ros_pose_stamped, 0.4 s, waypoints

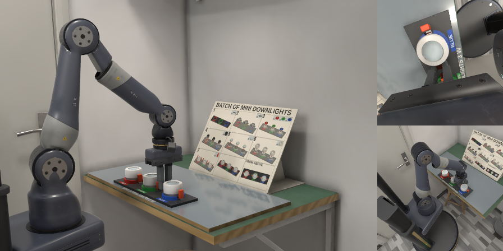R 360 -155 50, -1 0 -100, -97 26 1, 14. Base. Camera -649 -1051 453, 78 61 -16, 61 -79 -3
pose: {position: {x: 0.3603, y: -0.1547, z: 0.0496}, orientation: {x: 0.609, y: -0.793, z: -0.002, w: 0.003}}
gripper: {position: 0.0143}
base: {forward: 0.0000, left: 0.0000, turn_left: 0.000}

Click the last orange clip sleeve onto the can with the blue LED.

pose: {position: {x: 0.3599, y: -0.1543, z: 0.0369}, orientation: {x: 0.609, y: -0.793, z: -0.001, w: 0.002}}
gripper: {position: 0.0003}
base: {forward: -0.0001, left: -0.0002, turn_left: 0.000}
